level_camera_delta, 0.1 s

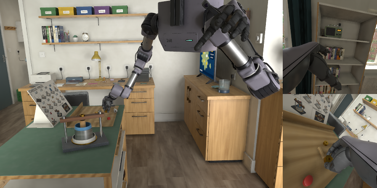R -276 546 1722, -9 99 12, -62 -16 77, 22, tips 15 28 124, 22 64 125, 5 65 125, -12 42 57, -27 39 52. L 161 8 582, -66 59 -46, -24 42 88, 96, tips 15 12 123, 26 -105 124, 5 -106 125, -16 -106 122, -40 -102 103. Base. Camera 607, -1 24 97, 100 2 0

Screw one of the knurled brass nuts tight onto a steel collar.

R482482456509483509485t504534486i499482494m500482492r500501499l500501499 L500500500
